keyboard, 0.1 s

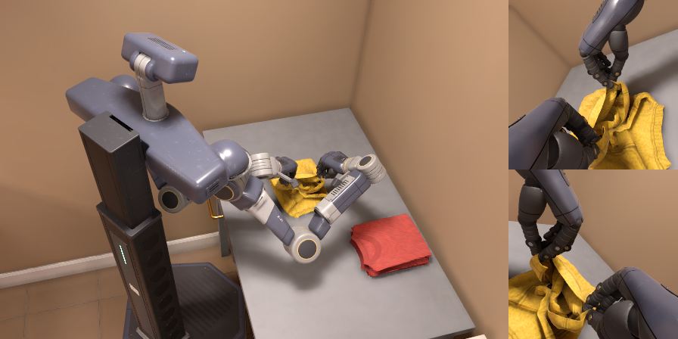R 236 1251 1147, -16 96 22, -57 -28 77, 0, tips 15 50 121, 23 55 126, 4 52 124, -13 50 122, -27 51 109. L 115 1253 1113, 7 99 10, -59 13 -80, 0, tips 11 -47 121, 18 -53 125, 4 -54 124, -13 -49 121, -27 -51 109. Base. Camera 2180, 0 73 68, 100 0 0

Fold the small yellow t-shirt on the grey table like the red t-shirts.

-
